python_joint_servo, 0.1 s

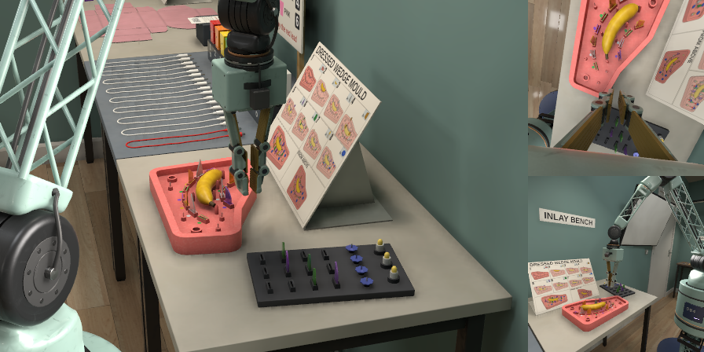R joints 43 31 117 2 32 -51, 521 -446 929, 2 0 -100, 12 -99 0, 14. Torso joints 76. Base. Camera -959 -50 1653, 87 -25 -42, -28 -96 0
arm.servo_j([0.744, 0.534, 2.045, 0.027, 0.550, -0.889])
arm.gripper.move(0.014)
torso.move(0.076)
base.move(0.000, 0.000, 0.000)

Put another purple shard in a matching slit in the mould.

arm.servo_j([0.804, 0.505, 2.111, -0.002, 0.521, -0.825])
